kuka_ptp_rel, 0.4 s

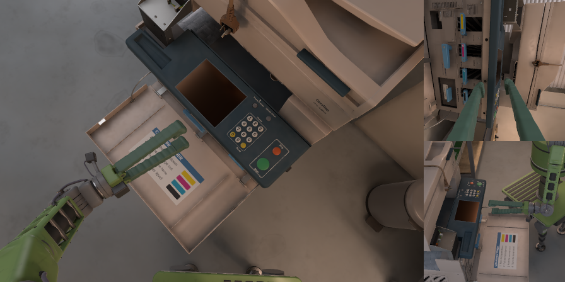R joints 55 79 78 -90 81 54, 170 -694 937, -77 -62 -15, 2 -26 97, 64. Torso joints 95. Camera 76 -503 1685, 1 -24 -97, -100 -4 0

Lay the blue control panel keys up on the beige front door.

PTP_REL {A1 2.03, A2 11.27, A3 -8.93, A4 -10.88, A5 8.97, A6 13.32}
